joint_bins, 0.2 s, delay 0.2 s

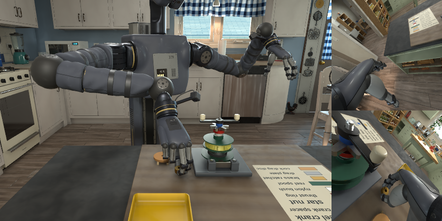R joints 85 52 -97 115 44 -74 84, 545 -208 28, 0 0 -100, 98 -18 0, 18, tips 15 30 124, 24 62 125, 7 64 126, -11 43 56, -22 42 51. L joints -13 71 51 128 80 -97 23, 378 425 211, 0 0 -100, -100 0 0, 96, tips 15 12 123, 21 -106 124, 4 -106 125, -13 -107 122, -28 -104 102. Torso joints 597. Base. Camera 989 -514 344, -83 49 -28, 51 86 0

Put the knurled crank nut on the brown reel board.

128 128 128 128 128 128 128 65 127 125 128 128 130 128 128 130 128 128 128 128 128 128 128 128 128 128 128 128 128 128 255 128 128 128 128 128 128 128 128 128 128 128 128 128 128 128 128 128 128 128
